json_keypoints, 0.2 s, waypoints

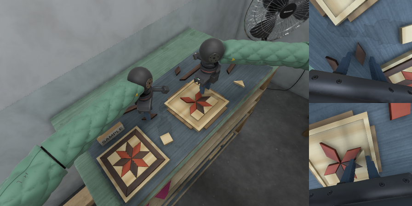R 634 -412 72, 1 0 -100, -10 -100 0, 28. L 747 -157 60, 0 0 -100, -63 78 0, 45. Camera 381 62 668, 50 -35 -79, -70 -70 -13
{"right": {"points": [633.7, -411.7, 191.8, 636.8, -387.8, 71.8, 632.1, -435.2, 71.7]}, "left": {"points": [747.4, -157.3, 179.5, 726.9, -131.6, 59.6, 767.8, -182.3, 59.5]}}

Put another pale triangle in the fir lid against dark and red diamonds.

{"right": {"points": [632.3, -410.1, 187.8, 633.2, -389.8, 67.9, 630.9, -428.6, 67.6]}, "left": {"points": [749.9, -154.5, 176.7, 728.7, -129.3, 56.8, 770.5, -179.3, 56.7]}}
